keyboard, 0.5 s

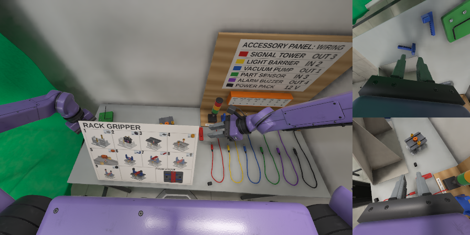R 155 550 277, -69 71 17, 24 0 97, 28. L -383 606 295, 17 98 -12, 57 0 82, 31. Base. Head 1 58. Camera 1537, 0 84 54, 100 0 0

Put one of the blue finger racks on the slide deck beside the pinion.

L> d6 f35
